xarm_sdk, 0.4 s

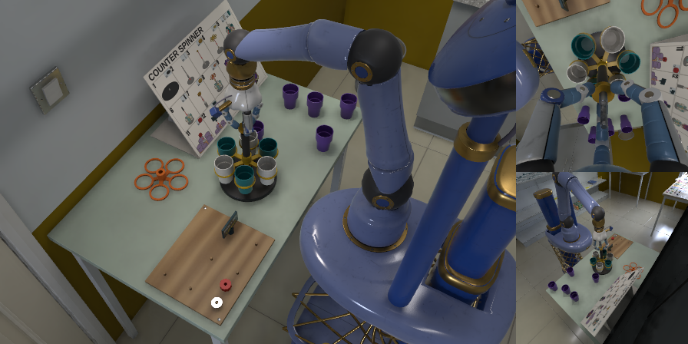R 451 -27 230, 1 0 -100, 71 -70 0, 26, tips 0 -20 146, 19 11 146, -18 11 146. Base. Camera -34 688 1156, 32 -52 -79, -86 -50 -2
arm.set_servo_cartesian([450.6, -27.5, 230.5, 179.8, -0.3, 45.6])
arm.set_gripper_position(156)
arm.move_thumb(0.0, -19.8, 145.9)
arm.move_index(19.4, 11.1, 146.3)
arm.move_middle(-17.9, 10.9, 146.0)
base.move(0.0, 0.0, 0.0)

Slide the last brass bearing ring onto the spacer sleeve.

arm.set_servo_cartesian([450.5, -26.7, 217.0, 179.8, -0.4, 45.6])
arm.set_gripper_position(70)
arm.move_thumb(1.0, -6.8, 139.9)
arm.move_index(-0.7, -1.7, 134.5)
arm.move_middle(0.8, 2.4, 136.0)
base.move(0.0, -0.1, 0.0)
